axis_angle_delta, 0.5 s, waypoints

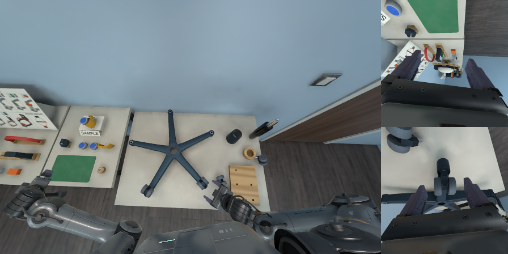R 132 -107 163, 32 36 -88, -74 67 0, 78. L 285 690 267, 35 61 -71, -87 50 0, 94. Base. Head -8 69. Camera 215 -8 915, 36 -5 -93, -14 -99 0

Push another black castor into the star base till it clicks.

right position: -2.6 -3.8 -0.8; rotation: -0.23 0.10 0.97 39.4
left position: 0.1 0.1 0.1; rotation: 0.89 -0.46 -0.01 0.1
base: 0.0 0.0 0.0
head: 0.1 -0.1
